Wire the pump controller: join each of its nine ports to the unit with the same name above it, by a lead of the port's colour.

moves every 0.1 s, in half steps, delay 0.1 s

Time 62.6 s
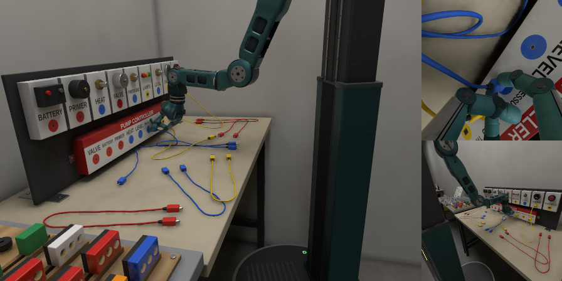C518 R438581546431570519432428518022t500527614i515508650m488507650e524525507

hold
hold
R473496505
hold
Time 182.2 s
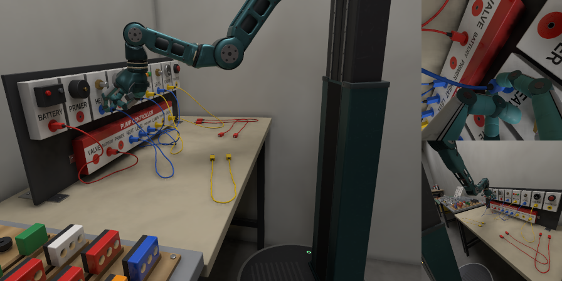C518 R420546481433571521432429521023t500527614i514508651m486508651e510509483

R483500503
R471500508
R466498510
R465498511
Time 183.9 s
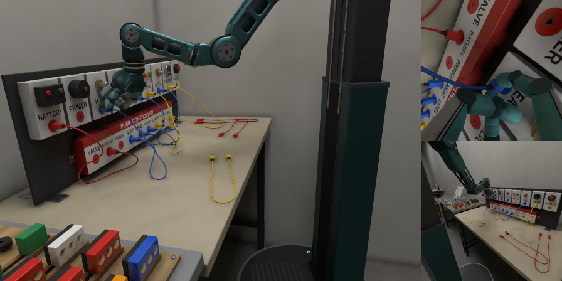C518 R418546481433571521432429521023t500527614i514508651m486508651e509507483

Ri509505498m491505498
Ri510506498m491505498
Ri503502501m497502501
Ri499499503m501499503
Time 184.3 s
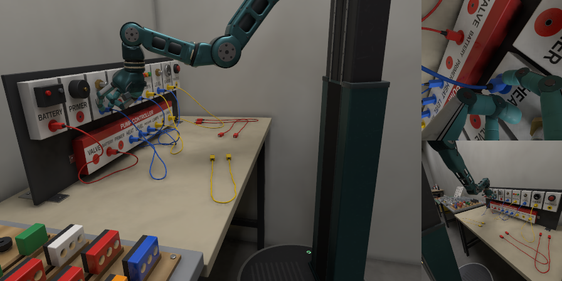C518 R418546481432571521433429521038t500527614i523514649m477513649e509507483

Ri497498503m503498503
hold
Ri498499501
hold
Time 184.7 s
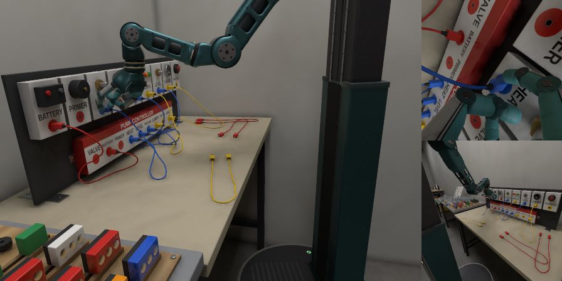C518 R418546481432571521432429521034t500527614i521512652m479512652e509507483

hold
hold
R513498495500500503500
R528494491502500507500
R555490486503502511500
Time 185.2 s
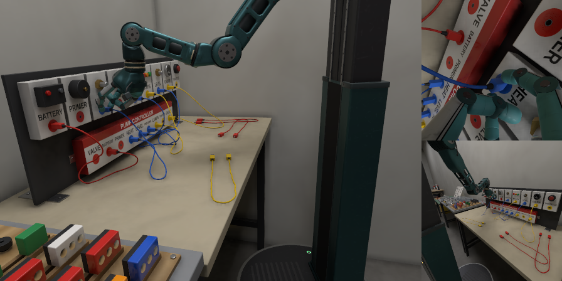C518 R420546481431570521433428521034t500527614i521512653m479512652e512510482

R577490482505508515500
R594502484505520513500
R599516491504532507500
R596530500501544501500
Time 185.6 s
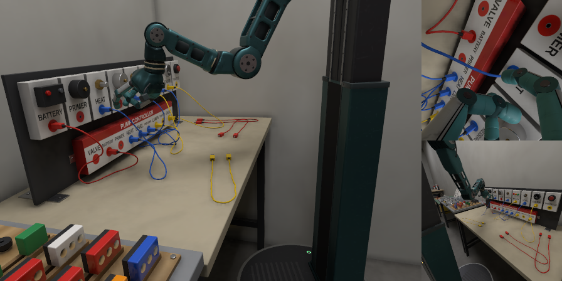C518 R437545478428563530442422525033t500527614i521512653m479512652e529519481

R592542507499550499500
R589548510496552496500
R589548510496554496500
R589548510496556496500
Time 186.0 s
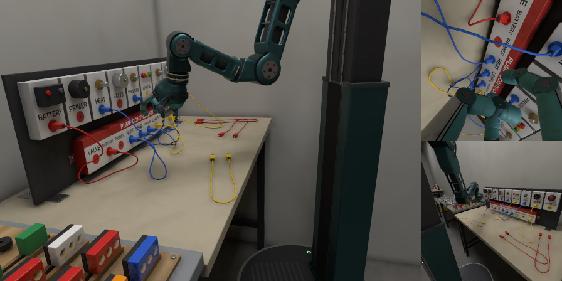C518 R457554480444564553454423545034t500527614i521512653m479512652e540522482

R590548513494556495500
R588548514493556496500
R588550514494554497500
R587552516494554497500
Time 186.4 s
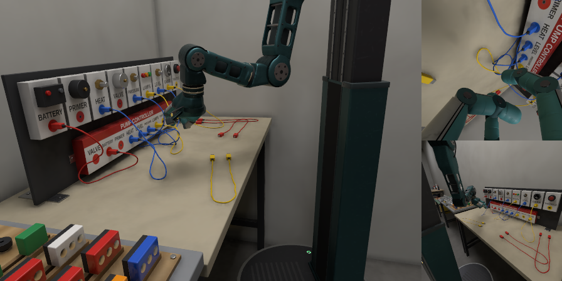C518 R477564483471568568474426563033t500527614i521512653m479512652e548524485

R581554516494552497500
R565552512496542499500
R550550508497532500500
R528540505497518500500
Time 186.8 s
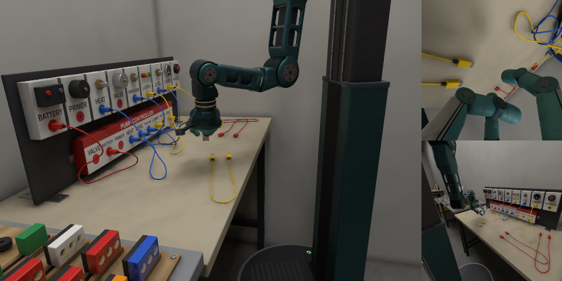C518 R493575486496570572496428570033t500527614i521512653m479512652e554525488

R511528502
R501514501
R500506500
hold
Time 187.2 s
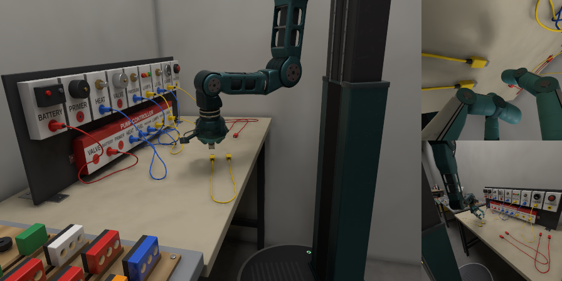C518 R496580486500570571500429570033t500527614i521512653m479512652e555525488

hold
R500506500
R500518500500502500500
R500534500
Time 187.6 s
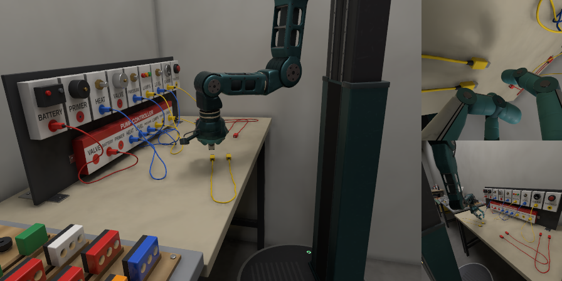C518 R496582486500570571500429570033t500527614i521512653m479512652e555525488

R500544500
R500546500
R500540500497500500500
R500530500
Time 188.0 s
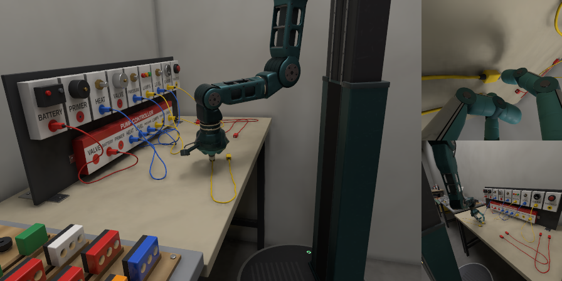C518 R496592486501571571500429571033t500527614i521512653m479512652e553525487

R500518500
R500508500
hold
hold
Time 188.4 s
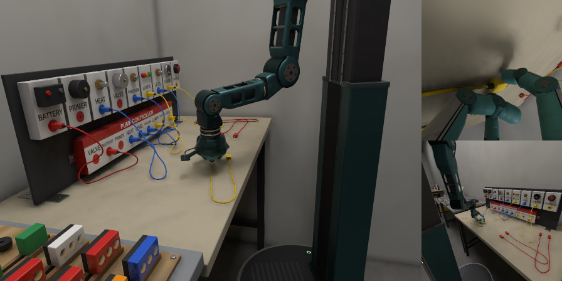C518 R496594486500571570501430571033t500527614i521512653m479512652e553525487

Ri492495500m509495500
Ri482490492m517490493
Ri481489491m518490491
Ri480489488m519489488
Ri481489487m519489487
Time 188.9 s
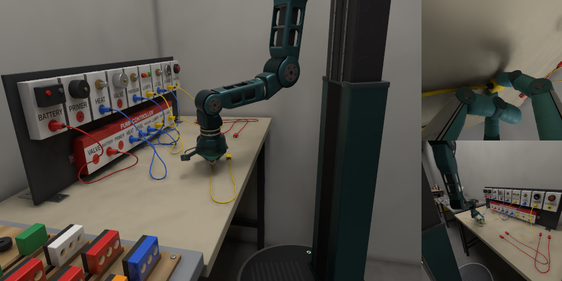C518 R496594486500571570501430571023t500527614i514508652m486508651e553525487

hold
Ri481489488
hold
hold
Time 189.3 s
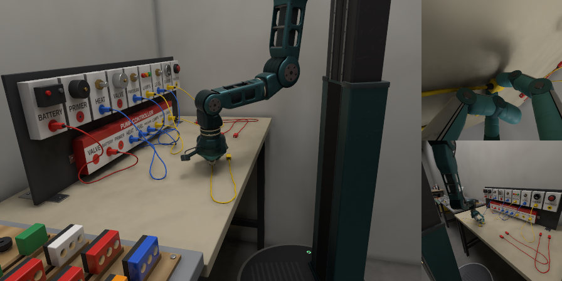C518 R496594486500571570501430571023t500527614i514508651m486508651e553525487

R499486501
R500468506
R504450525500492500500
R507442551500482500500
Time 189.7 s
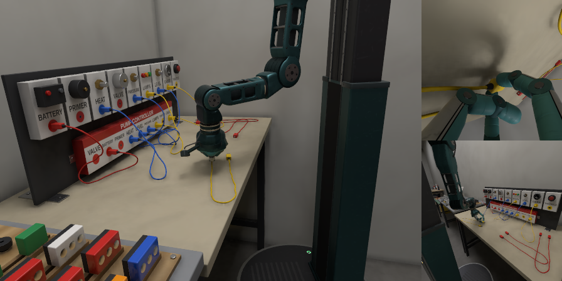C518 R496588488499571570499430571023t500527614i514508651m486508651e556525489

R512454580501474501500
R514472601503468500500
R516486611503464500500
R515492610503464500500
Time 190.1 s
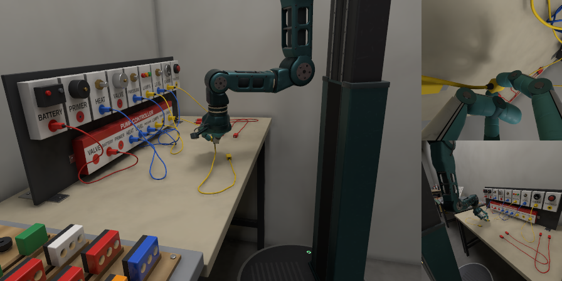C518 R498581508483571568484430570023t500527614i514508651m486508651e570524493

R512496610503464500500
R506496610503462500500
R499496612503460500500
R489496611501460501500
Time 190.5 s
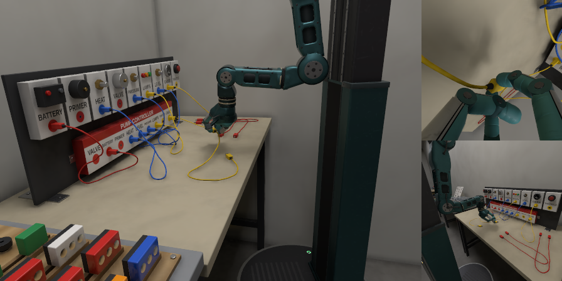C518 R499580531465571561465430562023t500527614i514508651m486508651e576523486

R476496610501458501500
R467498609503456500500
R454498605503456500500
R442498597501456499500
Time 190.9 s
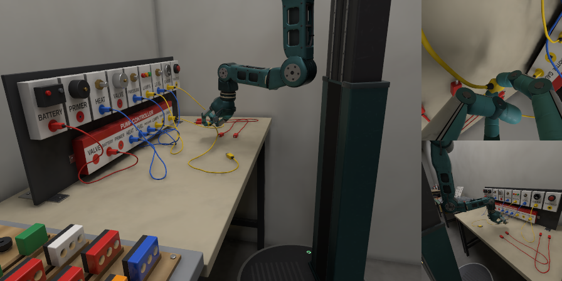C518 R492579554447570547448429548023t500527614i514508651m486508651e562525489

R432500587501456499500
R425500583501456499500
R420500576500460500500
R419500569500466500500
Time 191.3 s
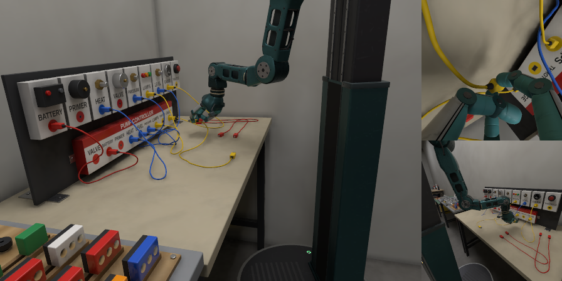C518 R476579571435570529436429529023t500527614i514508651m486508651e545522509

R422504550500476500500
R427506531501488499500
R438506505
R452502487500500500500
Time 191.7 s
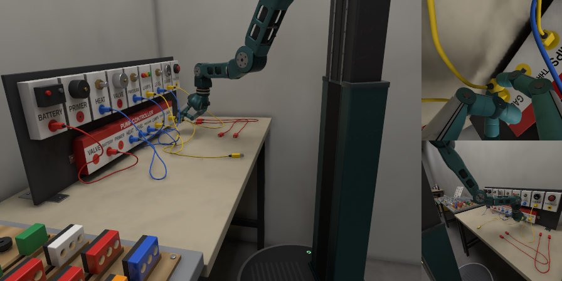C518 R461581578432571521433429521023t500527614i514508651m486508651e532514522

R470502483
R483500486500500500500
R494502492
R497500497
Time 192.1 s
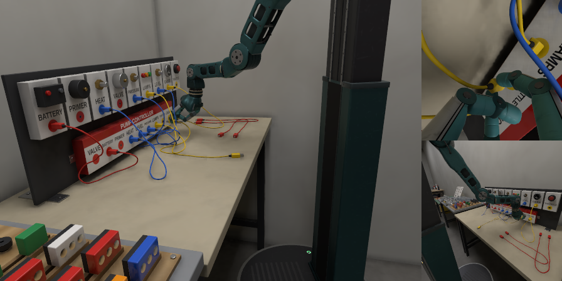C518 R456581575432571521433429521023t500527614i514508651m486508651e529513522

hold
hold
R497500500
R493500502
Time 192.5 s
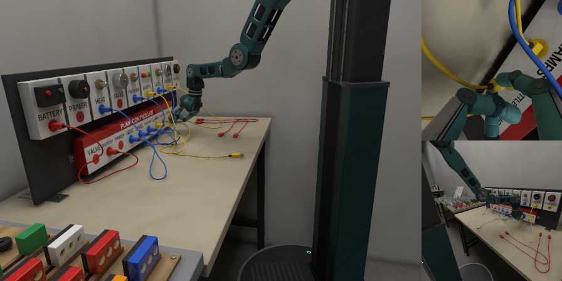C518 R456581575432571521433429521023t500527614i514508651m486508651e529513522

R487500502
R486500503
R485498505
R485500505
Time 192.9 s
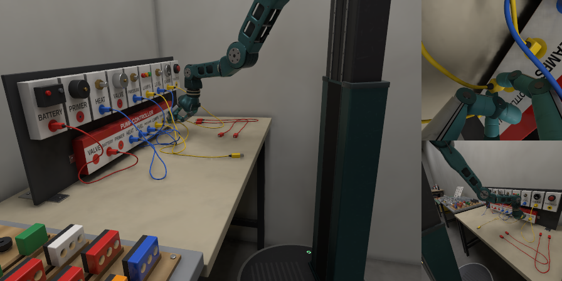C518 R453581576432570521433429521023t500527614i514508651m486508651e526511523

R487500505
R492500503
hold
R496498502
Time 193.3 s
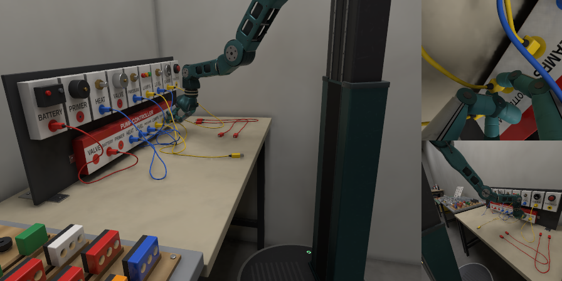C518 R451581577432571521433429521023t500527614i514508651m487508650e524510525

hold
hold
R483500506
R472500509
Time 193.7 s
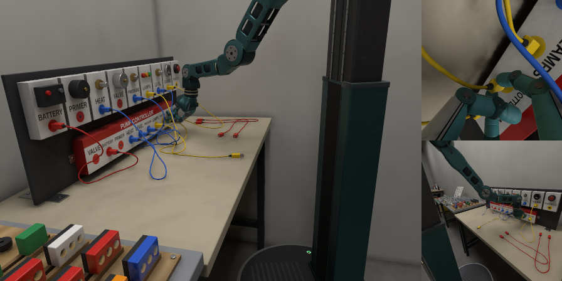C518 R451581577433571521432429521023t500527614i514508651m487508650e523509525

R466498512
R464498512
R465496511
hold
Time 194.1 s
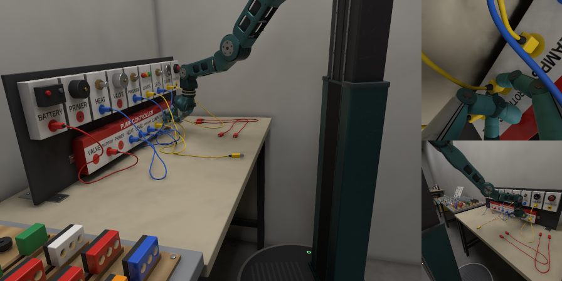C518 R448581578433571520432430521022t500527614i513508650m486508649e519505528

hold
R483498506
R492498503
R500498500
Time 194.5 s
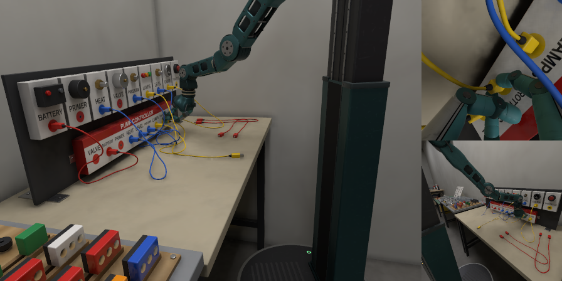C518 R449581578432571521432429521022t500527614i513508650m486508650e521506527

R504498498
R506498497
hold
hold
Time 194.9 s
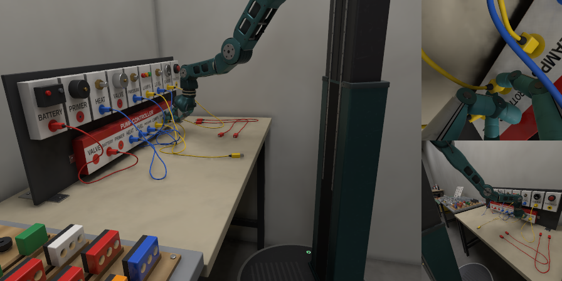C518 R449581577432570521433429521023t500527614i513508651m486508650e522508526

Ri499499498m501499498
Ri510506499m490506499
Ri509505498m491505498
Ri510506498m491505497
Ri503502501m497502501
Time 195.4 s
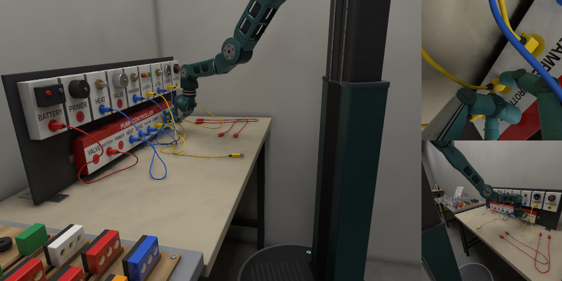C518 R449581577432571521433429521034t500527614i521512649m478513649e523508526

Ri499499503m501499503
Rm504498503
Ri497498502m503498503
hold
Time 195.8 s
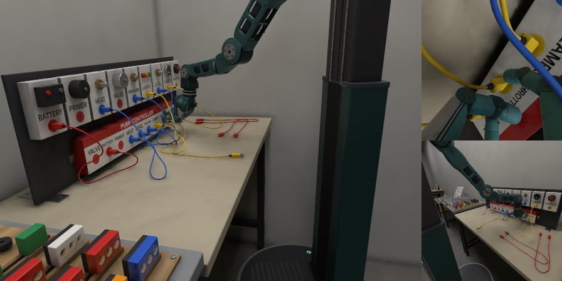C518 R449581577432571521433429521035t500527614i522513652m478513651e523508526

hold
hold
hold
R514496497
R531490491
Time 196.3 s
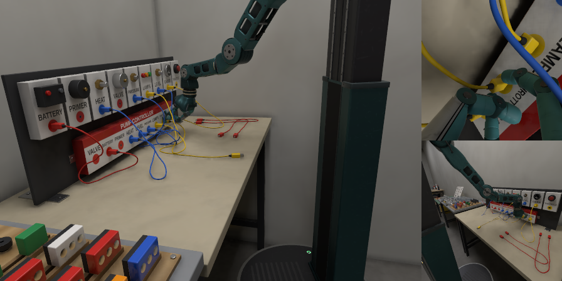C518 R450581577432571521433429521034t500527614i520512652m479512653e524509525

R559478484
R579468483500498500500
R592456493500496500500
R592444510500496500500
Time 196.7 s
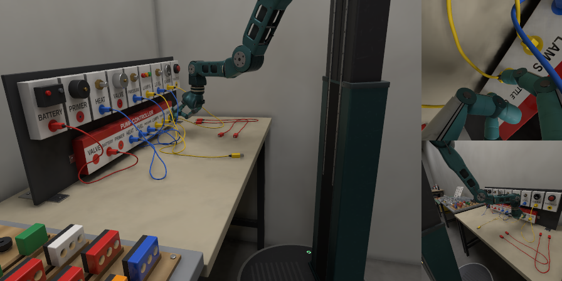C518 R463576574432571520432429520033t500527614i520512652m479512653e537517517

R590438527500494500500
R582434541500492500500
R572434554500490500500
R563432565500490500500
